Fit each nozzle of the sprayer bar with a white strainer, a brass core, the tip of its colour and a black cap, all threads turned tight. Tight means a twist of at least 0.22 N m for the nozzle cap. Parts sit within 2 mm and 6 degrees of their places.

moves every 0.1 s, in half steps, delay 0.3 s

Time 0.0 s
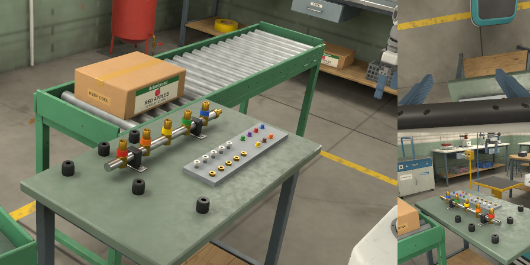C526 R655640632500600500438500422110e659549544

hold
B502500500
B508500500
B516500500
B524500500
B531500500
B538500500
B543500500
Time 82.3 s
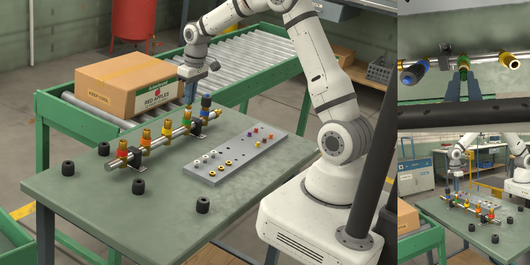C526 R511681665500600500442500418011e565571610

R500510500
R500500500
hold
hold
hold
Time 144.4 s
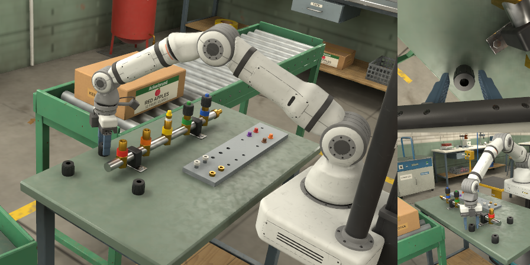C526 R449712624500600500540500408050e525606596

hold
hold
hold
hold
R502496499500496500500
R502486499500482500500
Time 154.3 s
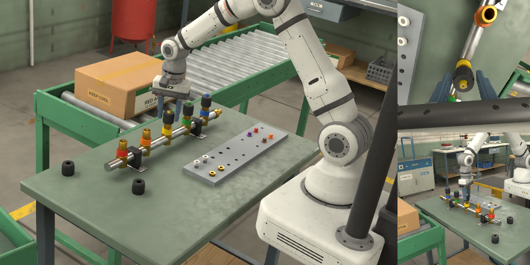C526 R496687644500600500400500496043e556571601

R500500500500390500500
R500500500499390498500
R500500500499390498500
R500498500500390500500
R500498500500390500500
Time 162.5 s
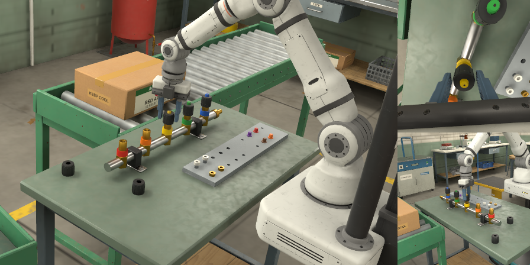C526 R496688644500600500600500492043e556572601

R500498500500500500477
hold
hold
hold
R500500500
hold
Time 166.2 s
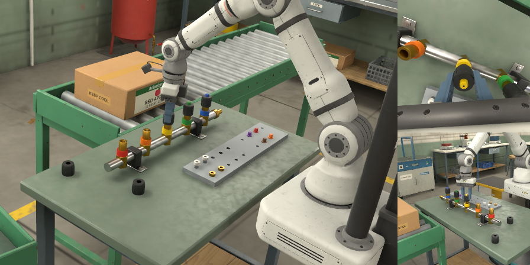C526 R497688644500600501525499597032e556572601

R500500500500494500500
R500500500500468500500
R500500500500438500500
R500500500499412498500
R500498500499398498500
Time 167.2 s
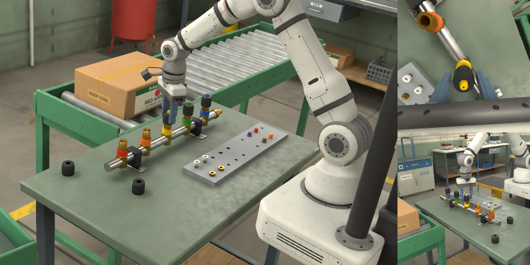C526 R496688644500600500436500577043e556572601

R500498500500390500500
R500500500500390500500
R500500500500390500500
R500500500500390500500
R502500499500390500500
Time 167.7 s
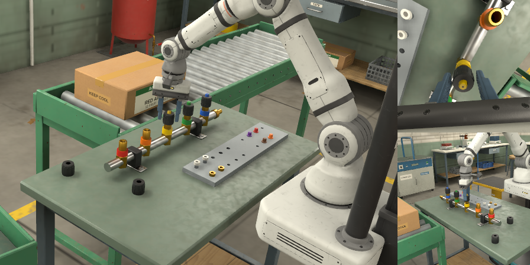C526 R496688644500600500401500486043e556572601

R502500499500390500500
R500498500500390500500
R500498500500390500500
R500500500500390500500
R500500500500390500500
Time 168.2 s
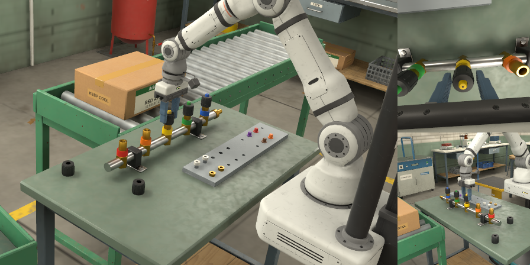C526 R496688644500600500460500408043e556572601

R500500500500390500500
R500500500500390500500
R500500500500390500500
R500500500500390500500
R502498499500394500500
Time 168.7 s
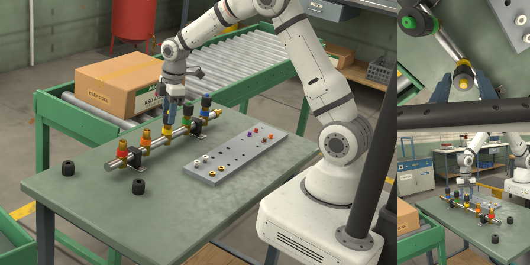C526 R496688644500600500557500418043e556572601

R502498499500408500500
R500500500500428500500
R500500500500460500500
hold
hold
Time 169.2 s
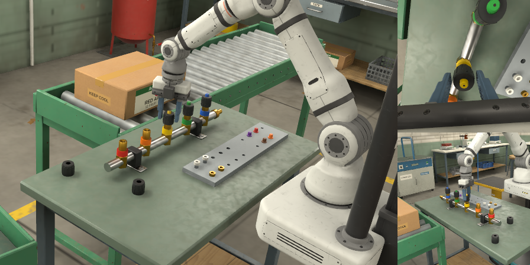C526 R496688643500600500600500492043e556572601

R500500500500500500477
hold
hold
hold
hold
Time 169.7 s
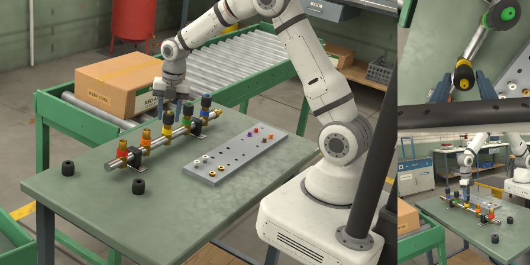C526 R496688644500600500600500498035e556572601

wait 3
R500500500501530502500
R500500500501562502500
R500500500501584502500
R500500500501596502500
R500500500501604502500
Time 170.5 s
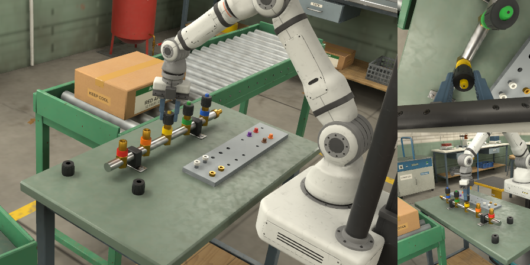C526 R496688644500600500599500483033e556572601

R500500500500604500500
R500500500500604500500
R500500500502604499500
R502500499502604499500
R502500499502604499500
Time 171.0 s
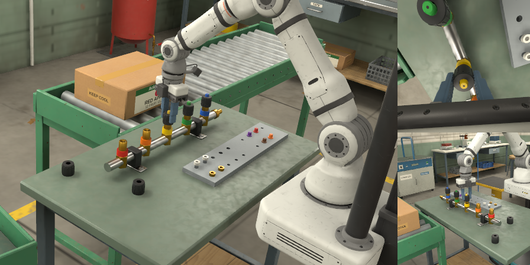C526 R496688644500600500548500412033e556572602

R502500499502604499500
R502500499502604499500
R502500499502604499500
R500500497502604499500
R500500497502604499500
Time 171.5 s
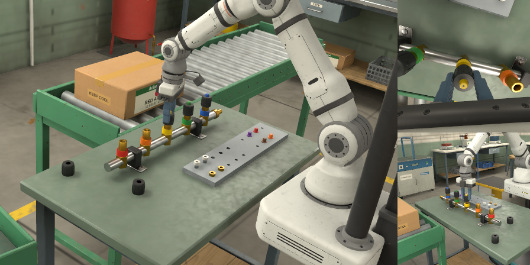C526 R496688644500600500455499411033e556572602

R500500497500602497500
R500500497500590497500
R500500497499576498500
R500500497499560498500
R499500496499546498500
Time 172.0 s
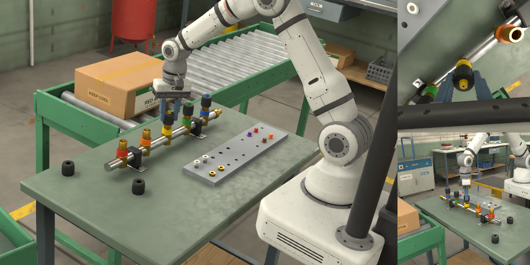C526 R496688644499600500401499484033e556572601

R499500496499538498500
R499500496499534498500
R499500496499534498500
R499500496499534498500
R499500496499534498500
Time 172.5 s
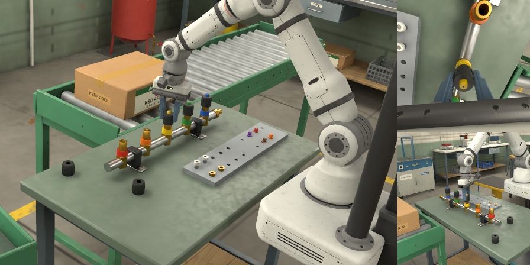C526 R496688644499600500405499532033e556572601

R499498496499534498500
R497498497499536498500
R497498497499536498500
R497498497499534498500
R497498497499534498500
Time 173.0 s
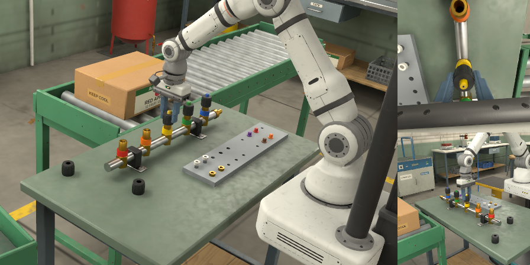C526 R496688644499600500420499560033e556572601

R497498497499534498500
R497498497499534498500
R497498497499536498500
R500500500500492500500
hold
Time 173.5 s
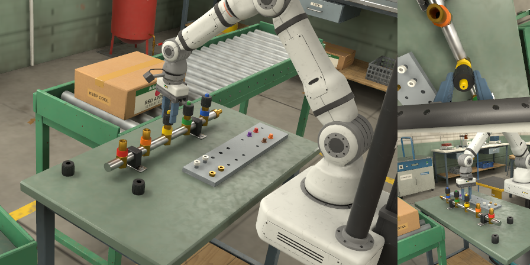C526 R496688644500600500443500582033e556572601

hold
hold
hold
R503500500500494500511
hold
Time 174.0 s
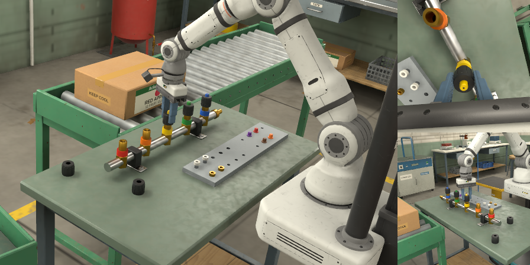C526 R496688644500600500444500583033e556572601

hold
hold
R500482500500494500500
R500442500500478500500
R509418495500466500486
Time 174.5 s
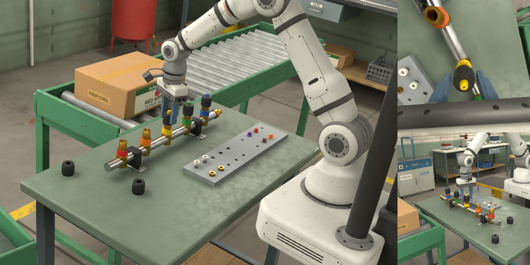C526 R496688644500600500442500582044e556572601

R528438483500462500500
R549474471500460500500
R567502458500460500500
R578520450500460500500
R582534447500462500500
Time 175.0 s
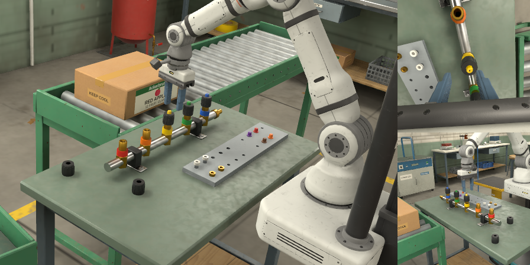C526 R502675640500600501421499562034e564564595

R575546453499462498500
R568558456499460498500
R558568463500460500500
R544576472500462500500
R528574481499462498500
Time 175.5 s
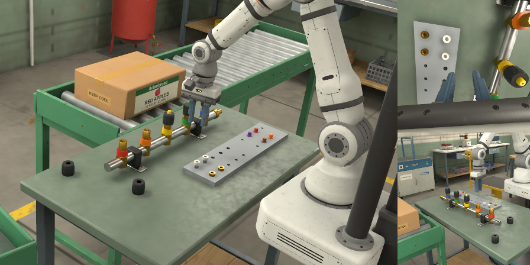C526 R522685628499600500404499529030e573558590

R513558491499462498500
R505538496500466500500
R502516499
hold
hold
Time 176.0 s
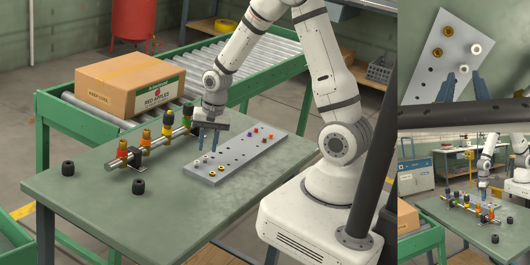C526 R529702623500600500400500495030e567562595

R499510498502500499500
R498520494
R498522494
R500518497
R501514502
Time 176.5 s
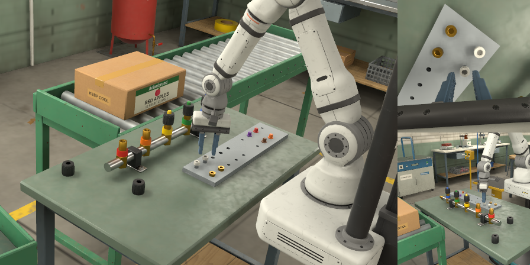C526 R529704622500600501400500493030e565564596

R500508500
R500502500
hold
R500500500500500500482
hold
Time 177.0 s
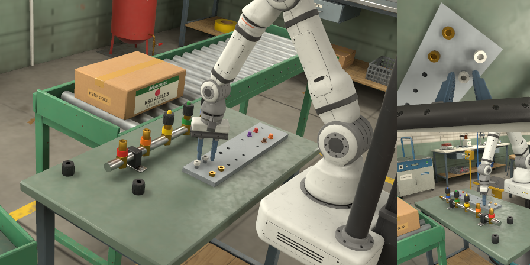C526 R529708622500600501400500493030e563566597

hold
hold
hold
hold
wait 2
R500494500500498500500
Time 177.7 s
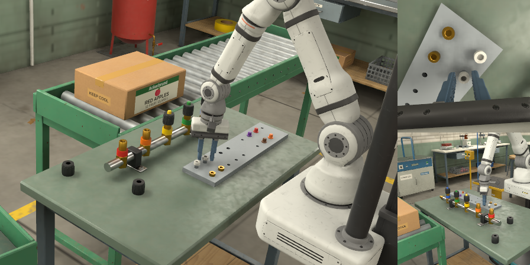C526 R529708622500600501400500493019e562566597

R500464500500486500500
R497434500500472500500
R483422499500468500500
R462426499499466498500
R436436500499466498500
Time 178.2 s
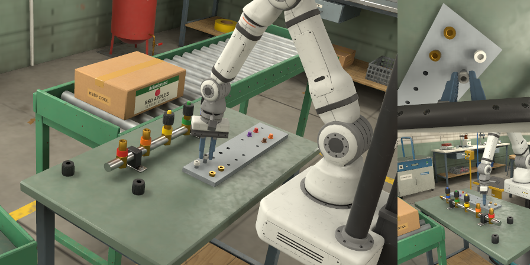C526 R528703622500600501401500486018e567562594

R421446500500466500500
R412454500500466500500
R408460501500466500500
R405468501498468501500
R403474502498468501500
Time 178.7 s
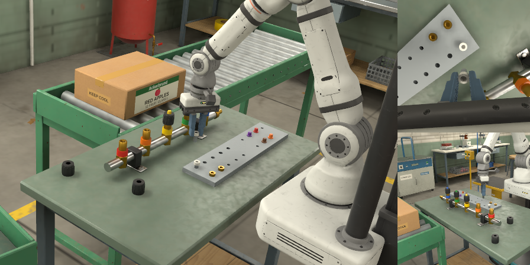C526 R514685622500600501410501456018e568559588

R408482501500466500500
R414490498500466500500
R436502500500466503500
R463512500500470503500
R484510500500482500500
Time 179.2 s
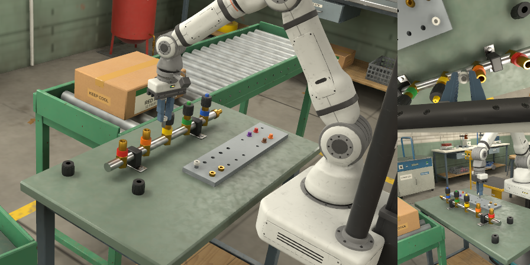C526 R489678622501600500429501430018e556567589

hold
R500500500500498500500
hold
hold
hold
